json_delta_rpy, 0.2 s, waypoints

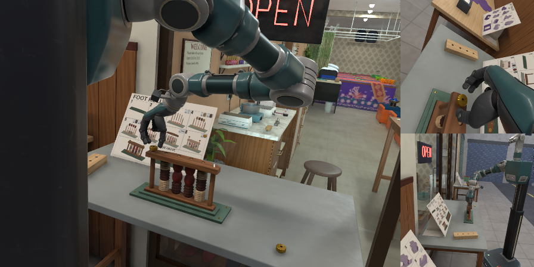R 471 -92 191, -2 -3 -100, 60 80 -3, 41, tips 15 19 124, 24 75 125, 6 75 125, -10 40 66, -21 39 60. Base. Camera -457 -191 504, 96 -5 -28, -3 -100 9

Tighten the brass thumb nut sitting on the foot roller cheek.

{"arm": {"position": {"x": 2.9, "y": -1.4, "z": 0.4}, "rotation": {"roll": 0.7, "pitch": -0.3, "yaw": 20.5}, "thumb": {"thumb_x": 0.1, "thumb_y": -0.6, "thumb_z": -0.2}, "ring": {"ring_x": 0.0, "ring_y": -0.2, "ring_z": -0.6}, "little": {"little_x": 0.1, "little_y": 0.0, "little_z": -0.6}}, "base": {"forward": 0.0, "left": -0.1, "turn_left": 0.0}}
